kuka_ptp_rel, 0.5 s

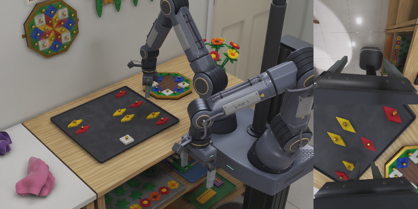R joints 79 20 -7 110 6 29 -50, 103 -583 91, 4 -3 -100, -64 -77 0, 31. L joints -16 20 3 102 -22 66 29, 422 140 280, 0 0 -100, 0 -100 0, 110. Torso joints 531. Base. Camera 1110 868 1189, -49 -67 -55, -81 59 0

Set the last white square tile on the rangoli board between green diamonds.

R: PTP_REL {A1 -21.08, A2 -1.33, A3 -2.16, A4 7.55, A5 -12.10, A6 -5.14, A7 14.72}
